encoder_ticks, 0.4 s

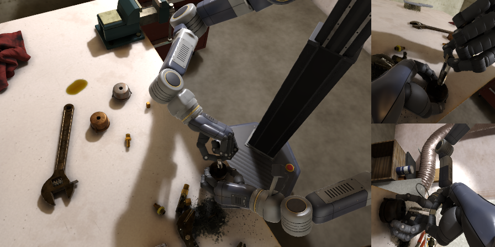R joints 65 48 -80 89 111 -69 -120, 477 -113 103, 52 53 -68, -48 83 28, 2, tips 18 34 107, 19 56 108, 6 44 66, -10 42 59, -21 41 53. L joints 17 46 -69 60 101 -55 -12, 468 -108 25, -55 -56 -62, -71 71 0, 45, tips 16 -15 125, 24 -74 125, 7 -77 125, -9 -41 57, -21 -41 52. Torso joints 656. Camera 796 -78 773, -47 -22 -86, -54 84 8
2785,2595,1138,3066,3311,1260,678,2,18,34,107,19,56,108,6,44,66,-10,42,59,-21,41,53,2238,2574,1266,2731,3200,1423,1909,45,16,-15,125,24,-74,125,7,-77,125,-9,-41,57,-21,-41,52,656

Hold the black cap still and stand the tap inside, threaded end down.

2793,2573,1132,3053,3309,1254,655,0,18,38,105,19,52,106,6,45,66,-10,42,59,-22,41,52,2237,2574,1266,2729,3199,1423,1909,31,16,-28,123,23,-68,124,6,-72,124,-10,-43,56,-22,-42,51,656
